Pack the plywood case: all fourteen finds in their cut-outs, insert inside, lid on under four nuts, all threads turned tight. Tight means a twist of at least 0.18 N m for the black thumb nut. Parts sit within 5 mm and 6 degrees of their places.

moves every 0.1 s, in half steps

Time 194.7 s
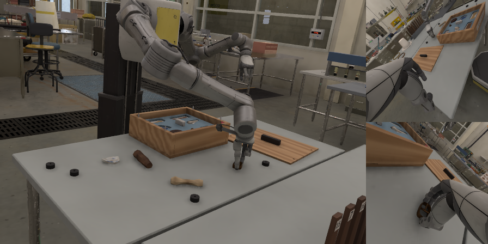C518 R568625548501600502535498594040t514521634i526577635m507577635r489544563e487530517 L595576731500600500485500599023t515476623i517422624m507453580r489457571e520554789

R496470502500496500500t501516497r500501498
R493456508500488500500t501516497
R490440516500478500500t501516497r500502499e505466493
R487424524500468500500t501516497e510456493
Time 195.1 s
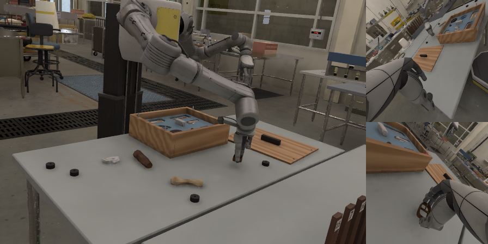C518 R567616550501600502527498596040t514521634i526577635m507577635r489546561e486525515 L595576731500600500485500599023t515476623i517422624m507453580r489457571e520554789

R483416533500456500500t501516497e516458496
R478418542503446501500t501516497e526464503
R475430548501438502500t501516497e537472511
R473448554501432502500t501516497e545482518
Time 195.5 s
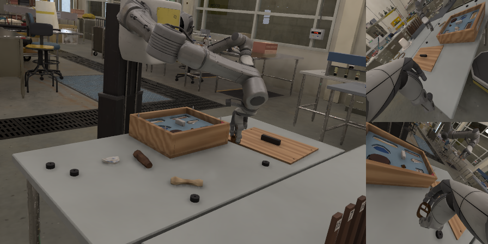C518 R563600558501600502491498600040t514521634i526577635m507577635r489547560e490517515 L595576731500600500485500599023t515476623i517422624m507453580r489457571e520554789

R473468554501428502500t501516497e553494525
R471486554501428502500t501516497e554502529
R471494554501428502500t501516497e556504532
R471498554501428502500t501516497e555506535
